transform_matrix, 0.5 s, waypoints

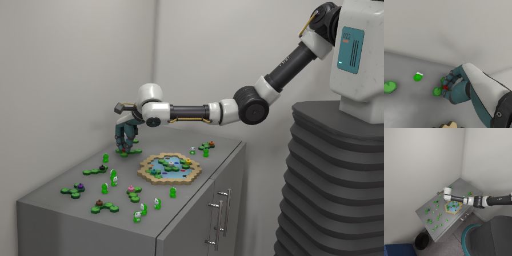R 538 -469 31, 0 0 -100, 36 -93 0, 9, tips 15 34 124, 24 58 125, 6 58 125, -10 40 64, -21 39 57. Base. Camera 895 1029 607, -35 -89 -31, -94 34 7
matrix: 0.934 0.357 0.002 0.538 0.357 -0.934 -0.004 -0.469 0.001 0.004 -1.000 0.031; gripper: 0.009; thumb: 0.015 0.034 0.124; index: 0.024 0.058 0.125; middle: 0.006 0.058 0.125; ring: -0.010 0.040 0.064; little: -0.021 0.039 0.057
base: 0.000 0.000 0.000

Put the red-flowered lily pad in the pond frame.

matrix: 0.614 0.789 0.004 0.490 0.789 -0.614 -0.003 -0.417 0.000 0.005 -1.000 0.063; gripper: 0.000; thumb: 0.015 0.045 0.121; index: 0.023 0.053 0.124; middle: 0.006 0.053 0.123; ring: -0.010 0.040 0.059; little: -0.021 0.040 0.053
